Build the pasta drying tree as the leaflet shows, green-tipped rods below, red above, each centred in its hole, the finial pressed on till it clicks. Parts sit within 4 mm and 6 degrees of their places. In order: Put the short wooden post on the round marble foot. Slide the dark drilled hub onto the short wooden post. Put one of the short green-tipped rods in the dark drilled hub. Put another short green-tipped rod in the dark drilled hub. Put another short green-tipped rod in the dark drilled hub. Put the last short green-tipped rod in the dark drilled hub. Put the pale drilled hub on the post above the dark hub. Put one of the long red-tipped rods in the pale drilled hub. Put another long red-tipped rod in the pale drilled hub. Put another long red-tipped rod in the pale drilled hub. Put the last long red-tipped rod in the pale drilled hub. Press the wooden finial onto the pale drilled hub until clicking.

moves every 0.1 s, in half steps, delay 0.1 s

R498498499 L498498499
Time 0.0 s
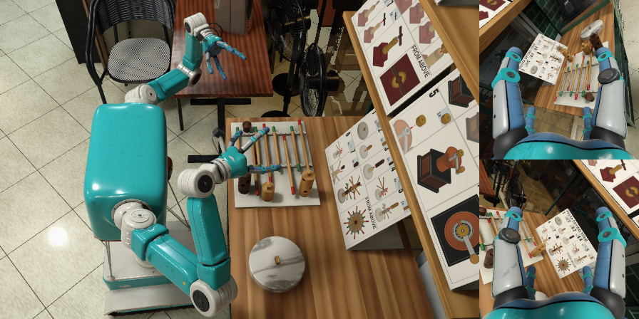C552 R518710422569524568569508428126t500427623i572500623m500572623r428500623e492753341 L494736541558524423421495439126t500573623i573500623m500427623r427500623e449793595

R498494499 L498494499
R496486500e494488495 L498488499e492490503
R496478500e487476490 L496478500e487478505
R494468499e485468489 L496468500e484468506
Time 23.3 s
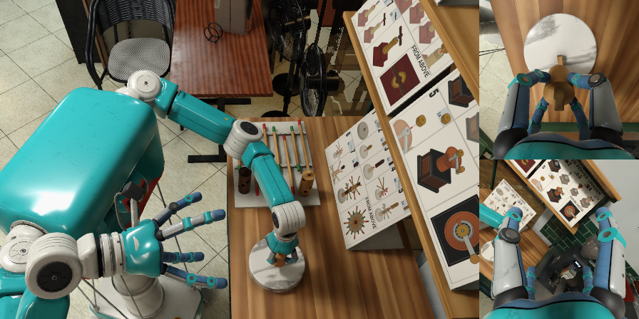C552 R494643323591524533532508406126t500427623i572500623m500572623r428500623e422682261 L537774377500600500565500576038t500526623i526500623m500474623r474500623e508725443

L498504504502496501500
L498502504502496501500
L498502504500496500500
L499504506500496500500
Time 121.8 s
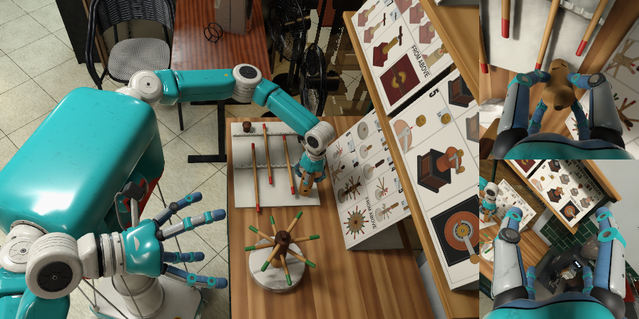C552 R494643323591524533532508406126t500427623i572500623m500572623r428500623e422682261 L565776449501600500535500594038t500525623i526500623m500474623r475500623e509713494

L491442487496496494500i481500492m500519492r518500493
L485428469491490487500t500485494i479500491m500521490r520500491
L480418452483486479500t500483493i477500489m500523489r522500490
L476410441481482478500t500483492i475500488m500524488r523500489
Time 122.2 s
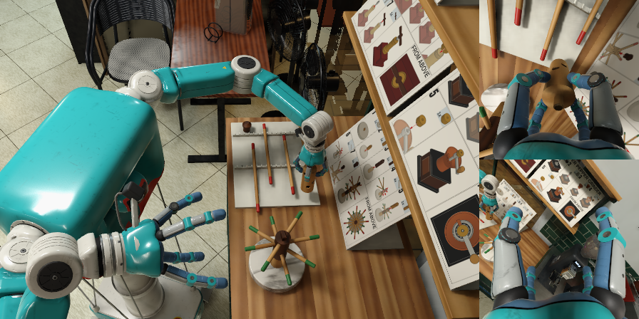C552 R494643323591524533532508406126t500427623i572500623m500572623r428500623e422682261 L563762442510599493529504595037t500525623i526500623m500474623r475500623e507708499

L473408437480478482500
L473410433479476488500i476500489
L472414430478474495500
L470418425482472501500e517468468
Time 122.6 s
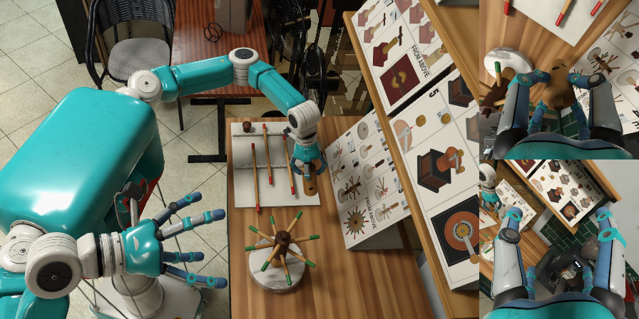C552 R494643323591524533532508406126t500427623i572500623m500572623r428500623e422682261 L558743428522596481513516598037t500525623i526500623m500474623r475500623e508703499

L470422421484470506500
L470428416488470512500
L468434411492470518500
L467446404501472522500
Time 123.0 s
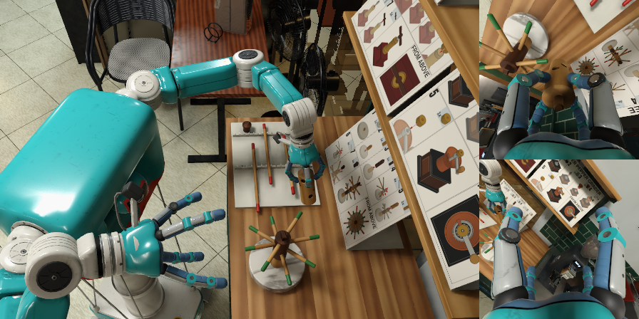C552 R494643323591524533532508406126t500427623i572500623m500572623r428500623e422682261 L551728410518596477489525596037t500525623i526500623m500474623r475500623e513696486

L468456400508476521500
L469468394517480521500
L468480396521484521500
L471490408523490517500
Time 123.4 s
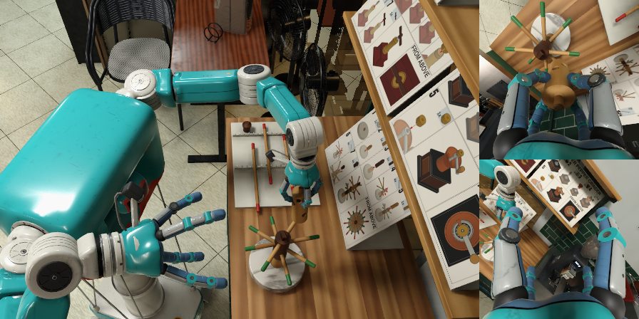C552 R494643323591524533532508406126t500427623i572500623m500572623r428500623e422682261 L544722388505599490471511595037t500525623i526500623m500474623r475500623e514689457

L479496429519496511500
L489496462511498505500
L496496489504500500500
hold
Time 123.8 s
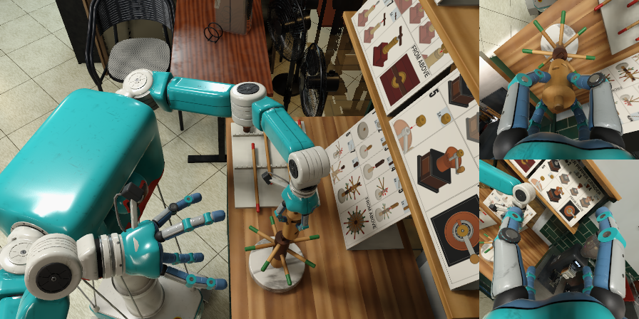C552 R494643323591524533532508406126t500427623i572500623m500572623r428500623e422682261 L542722379500600501469500595037t500525623i526500623m500474623r475500623e510686441

hold
L497498501
L496502500
L494504504
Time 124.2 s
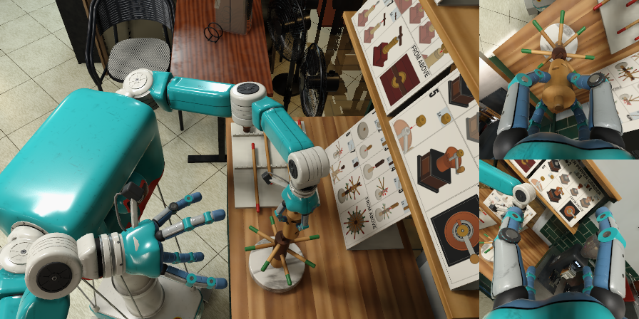C552 R494643323591524533532508406126t500427623i572500623m500572623r428500623e422682261 L541722379500600500469500595037t500525623i526500623m500474623r475500623e511687442

L494506504
L494506504500498500500
L494506504
L494506504
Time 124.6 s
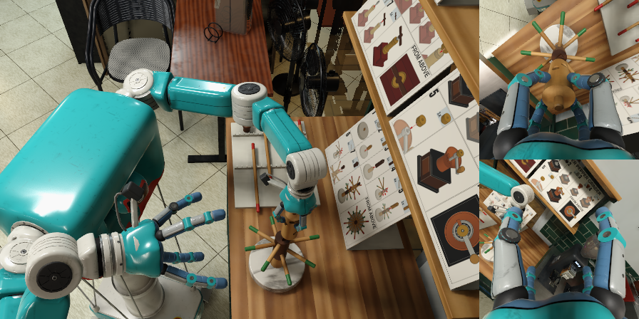C552 R494643323591524533532508406126t500427623i572500623m500572623r428500623e422682261 L540724379500600500468500595037t500525623i526500623m500474623r475500623e511688443

L494506504499500502500
L492506503
L492506503
L492506503
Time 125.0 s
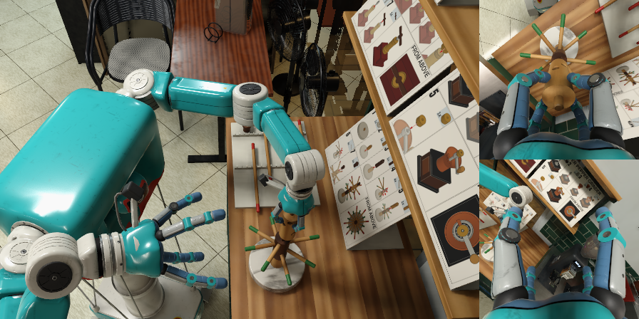C552 R494643323591524533532508406126t500427623i572500623m500572623r428500623e422682261 L539726380499600500468500595037t500525623i526500623m500474623r475500623e512690445

L494506504
L494506504
L495506502500498500500
L497508501
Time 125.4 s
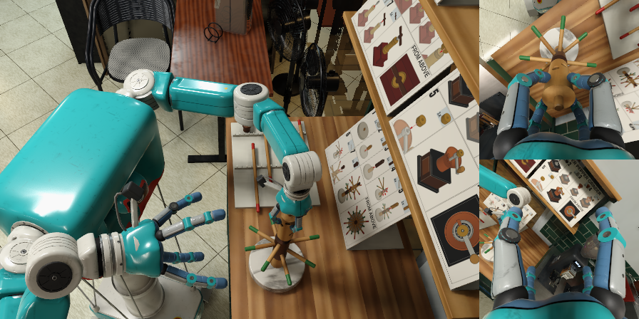C552 R494643323591524533532508406126t500427623i572500623m500572623r428500623e422682261 L538728380499600500468500595037t500525623i526500623m500474623r475500623e512691446

L497508501
L497508501
L497508501
L497508501
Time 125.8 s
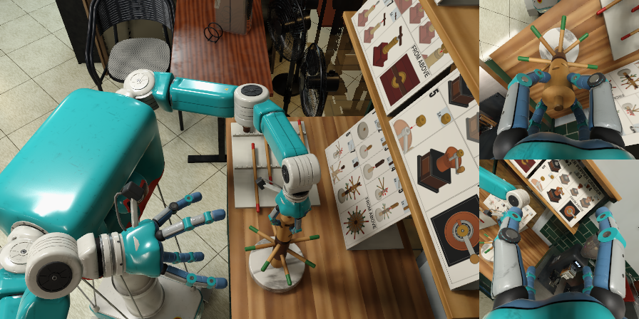C552 R494643323591524533532508406126t500427623i572500623m500572623r428500623e422682261 L538731380499600500467500595037t500525623i526500623m500474623r475500622e513693446

L497508501
L497508501t500483493m501524489
L499508502m501524489
L500506500m501524489
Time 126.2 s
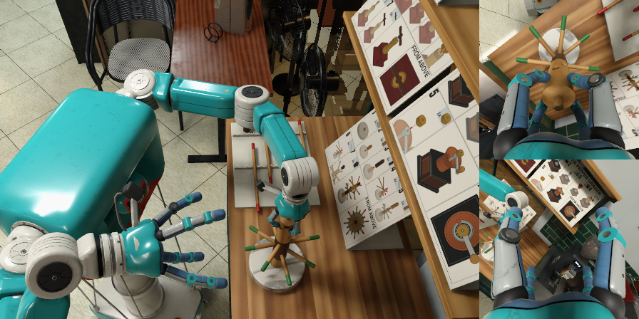C552 R494643323591524533532508406126t500427623i572500623m500572623r428500623e422682261 L538733381499600500468500595037t500525623i526500623m500474623r475500622e513694447

L498508499m501524488
L498508499m501524488
L497504501m501524488
Lm501524488
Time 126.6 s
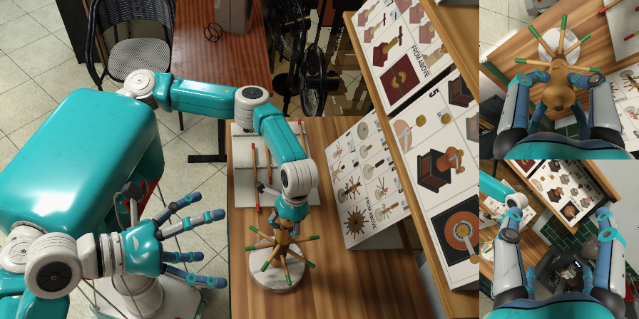C552 R493643323591524533532508406126t500427623i572500623m500572623r428500623e422682261 L538734380499600500468500595037t500525623i526500623m500475623r475500622e513695447

Lm501524489
Lm501524489
L500498500m501524489
Lm502524489
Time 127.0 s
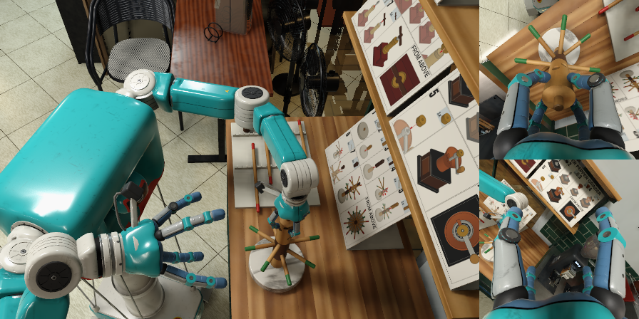C552 R493643323591524533532508406126t500427623i572500623m500572623r428500623e422682261 L538734381499600500467500595037t500525623i526500623m500474623r475500622e513695447

L498498499m502524488
Lm502524488
L497496501m502524488
Lm502524488
Lm502524488
Lm502524488
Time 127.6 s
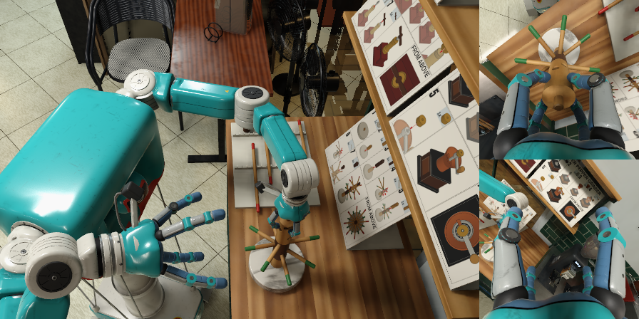C552 R494643323591524533532508406126t500427623i572500623m500572623r428500623e422682261 L538734380499600500468500595037t500525623i526500623m500474623r475500622e513695447

Lt500484493i477501489m502523489r522501490
L500498500t500492497i488500496m501512496r511500496
Lt500501500i500500501m500500501r500500501
Lt500502500i502500500m500499500r499500500
L497498501t500502500i502500500m500498500r498500500
Lt500503500i503500499m500497499r497500499
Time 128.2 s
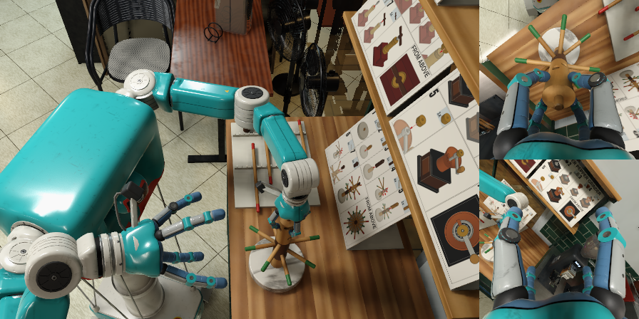C552 R493643323591524533532508406126t500427623i572500623m500572623r428500623e422682261 L538734380499600500468500595042t500528623i528500623m500473623r473500623e513695447

Lt500506500i505500500m500494500r494500500
Lt500505500r494500500
hold
hold
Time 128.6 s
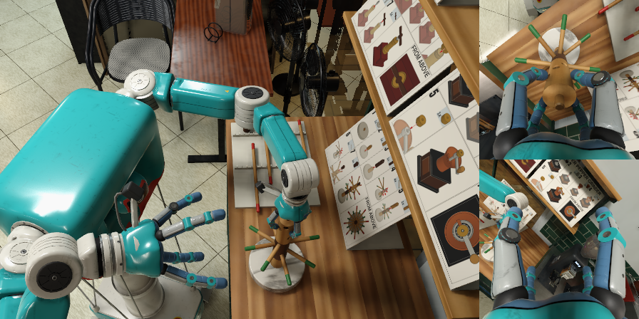C552 R494643323591524533532508406126t500427623i572500623m500572623r428500623e422682261 L538734380499600500468500595052t500533623i532500623m500468623r468500623e513695447

hold
hold
hold
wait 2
L497484501
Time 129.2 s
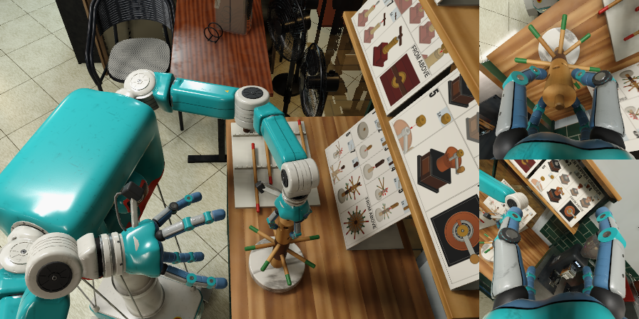C552 R494643323591524533532508406126t500427623i572500623m500572623r428500623e422682261 L538734380499600500468500595053t500534623i533500623m500467623r467500623e513695447

L497462501
L498442504e495462496
L498432505499500497500e494446504
L497440531496500489500
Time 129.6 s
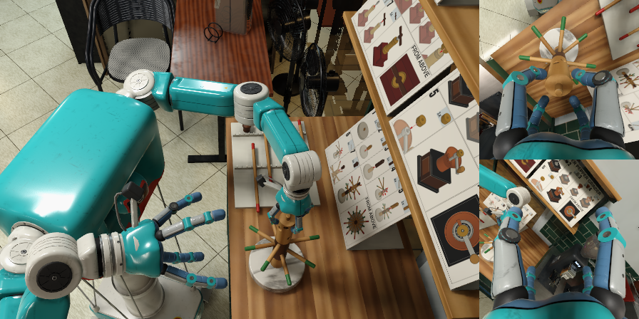C552 R494643323591524533532508406126t500427623i572500623m500572623r428500623e422682261 L538724381500600500468500595053t500534623i533500623m500467623r466500623e512687447

L492460567490498478500
L491486597487500470500
L488502609489506471500
L485516607495514476500
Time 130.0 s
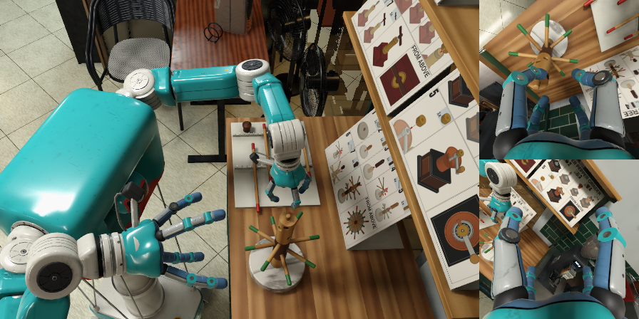C552 R494643324591524533532508406126t500427623i572500623m500572623r428500623e422682261 L538720399519598492470514594053t500534623i533500623m500467623r466500623e514687472

L480528603500518480500
L479538600505522485500e470516614
L479546600509524489500e464514604
L479552596515528491500e460516594
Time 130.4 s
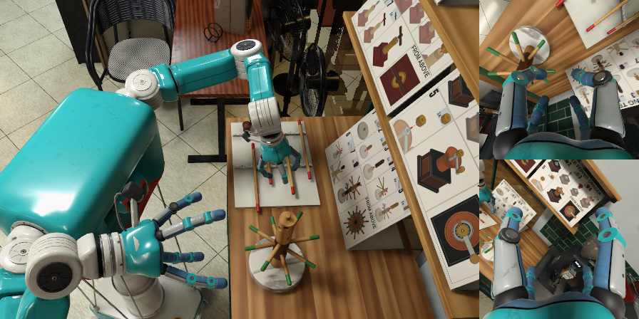C552 R494643323591524533532508406126t500427623i572500623m500572623r428500623e422682261 L534728421530595490487514598053t500534623i533500623m500467623r466500623e508690496

L479558591518530495500e457512581
L478560589518530499500e455520576
L478560589518530499500
L476562588519532502500
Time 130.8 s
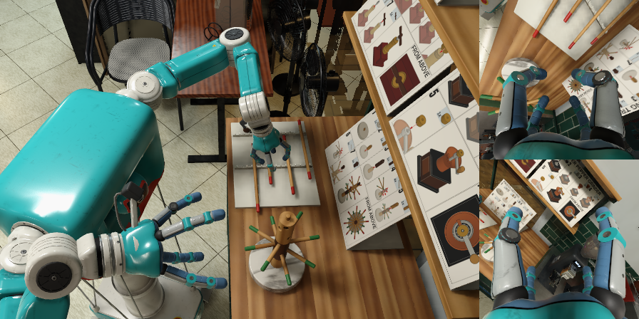C552 R494643323591524533532508406126t500427623i572500623m500572623r428500623e422682261 L530741440531595495510502600053t500534623i533500623m500467623r466500623e498694514

L475564585521532503500
L476564583520532505500
L477562584519532506500
L477560586518532508500
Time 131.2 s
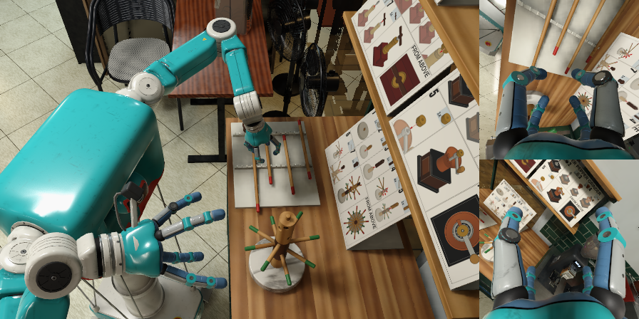C552 R494643323591524533532508406126t500427623i572500623m500572623r428500623e422682261 L525755459528596502533489594053t500534623i533500623m500467623r466500623e487694526

L476560588518534508500
L475558590516532509500
L477556590514532508500
L480546583512528508500
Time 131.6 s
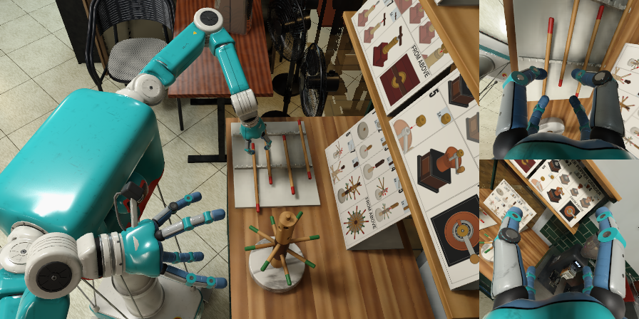C552 R493643323591524533532508406126t500427623i572500623m500572623r428500623e422682261 L520769478523597507556481581053t500534623i533500623m500467623r466500623e475691534

L482534569508522506500
L488520545505514504500
L495506520
hold
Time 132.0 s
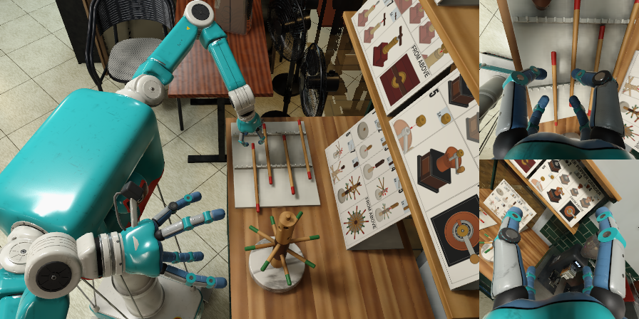C552 R493643323591524533532508406126t500427623i572500623m500572623r428500623e422682261 L518774488521597508565480573053t500534623i533500623m500467623r466500623e469688536

hold
L498500499t500499500i499500500m500501500
L499518488t500491500i491500500m500509500r509500500
L499540478t500498499i496500499m500504499r503500499
L502556470t500492498i488500497m500512497r512500497
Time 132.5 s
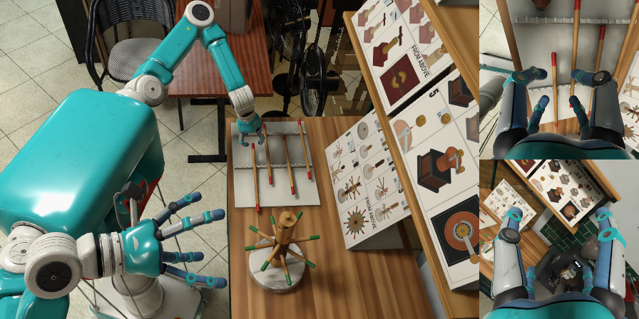C552 R493643323591524533532508406126t500427623i572500623m500572623r428500623e422682261 L518777487521597509565480573045t500529623i529500623m500471623r470500623e472692535

L503564469t500495500i495500500m500505500r504500500
L503560475t500497501i497500501
L503550488502498501500t500498501i499500501m500501501r501500501
L505540498t500496499i494500498m500507498r506500499
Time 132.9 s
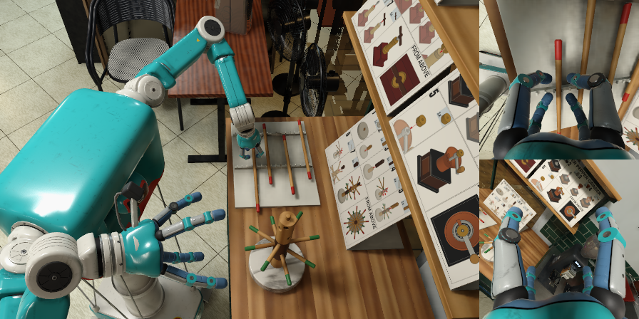C552 R493643323591524533532508406126t500427623i572500623m500572623r428500623e422682261 L519791481520598509565480574035t500525623i523500623m500477623r475500623e479703532

L505532502500500500500t500489495i484500493m500516493r516500494
L504518502t500498500i498500500m500502500r502500500
Lt500503502i505500503m500494503r496500502
Lm500490504r492500504
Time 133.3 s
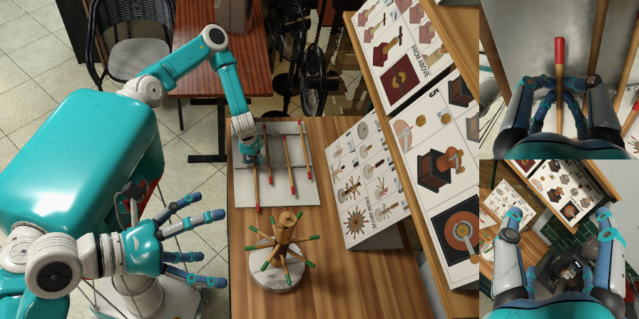C552 R493643323591524533532508406126t500427623i572500623m500572623r428500623e422682261 L520796481520598509565480574021t500519621i516500620m500484621r483500621e480706531

Lm500494502r496500502
Lt500496500i496500500m500503500r503500500
L500498500t500495500m500504500r506500500
L501498498t500495500i494500500m500504500
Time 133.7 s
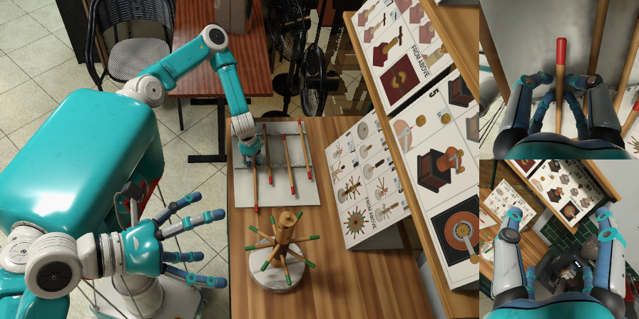C552 R493643323591524533532508406126t500427623i572500623m500572623r428500623e422682261 L520796481520598509565480574027t500520623i520500623m500480623r479500623e480706531

Lt500495500i495500500m500505500r505500500
Lt500495500i495500500r506500500
Lt500500499i499500500m500501500r506500500
Lt500496498i494500497m500505497r505500497
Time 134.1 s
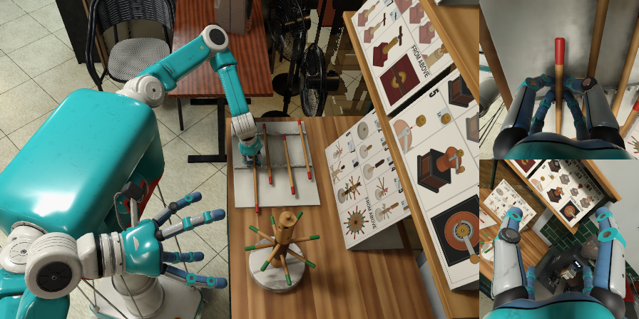C552 R493643323591524533532508406126t500427623i572500623m500572623r428500623e422682261 L520796481520598509565480574019t500516624i516500624m500483624r484500624e480706531

Lt500490495i485500492m500514493r513500492
Lt500485492i478500487m500521488r520500487
Lt500485492i477500486m500522487r521500487
Lr520500488
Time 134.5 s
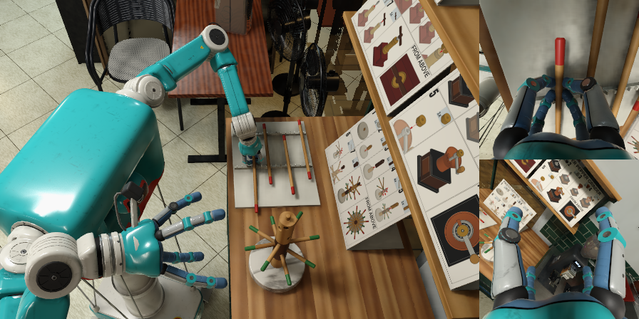C552 R493643323591524533532508406126t500427623i572500623m500572623r428500623e422682261 L520796481520598509565480574015t500514622i514500623m500486622r487500622e480706531

L499494502
L500480500
L498464499
L496456494497500501500
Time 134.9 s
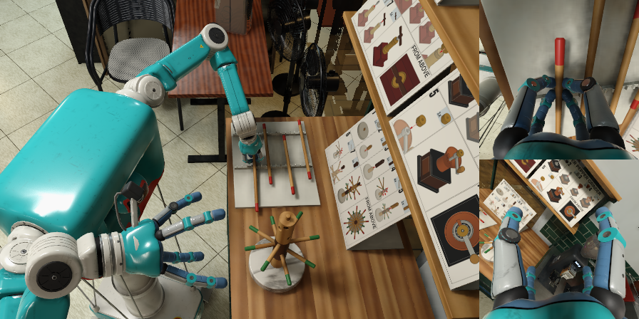C552 R494643323591524533532508406126t500427623i572500623m500572623r428500623e422682261 L520793481520598509565480574014t500514622i514500623m500486622r487500622e480704532

L493450486494498504500
L484440467487494509500
L476428445481488513500
L472420435481480518500e511474490
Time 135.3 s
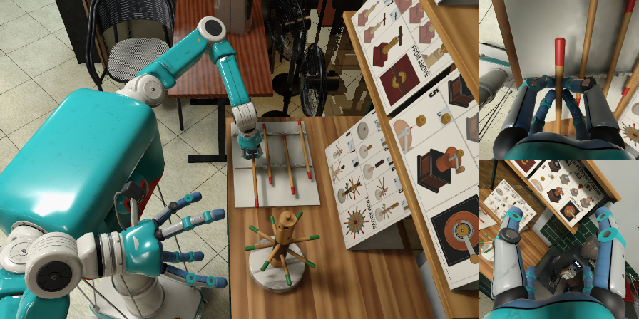C552 R493643323591524533532508406126t500427623i572500623m500572623r428500623e422682261 L517780474514599501562490578014t500514622i514500623m500486622r487500622e479698532

L470418430486474520500e523480484
L469418427493472521500e536490474
L469418427499470522500e545494468
L469418427503468519500
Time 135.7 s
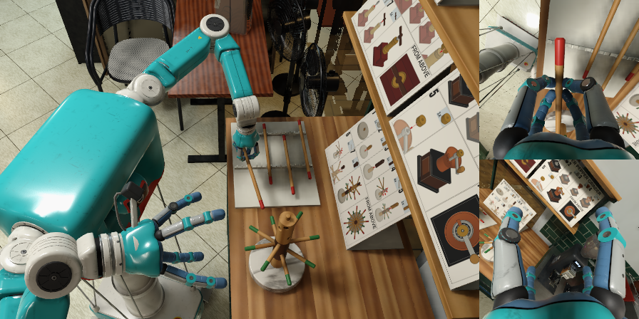C552 R493643323591524533532508406126t500427623i572500623m500572623r428500623e422682261 L510763458499600497545503589014t500514622i514500623m500486622r487500622e486695527

L468420426505468513500
L466420425505470504500
L467424428503474497500
L472434437503480493500
